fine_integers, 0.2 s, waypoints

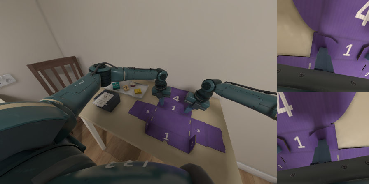R 564 -45 20, -1 21 -98, 4 -98 -21, 0. L 556 108 19, 1 -21 -98, 4 -98 21, 0. Base. Camera 104 41 469, 68 37 -64, 48 -88 0
56373,-4455,1994,-29307,-661,90,0,55567,10786,1919,29286,582,59,0,0,0,0

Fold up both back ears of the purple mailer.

56407,-4557,2290,-29160,-1459,-169,95,55537,11242,2716,29215,-221,322,45,4,2,0
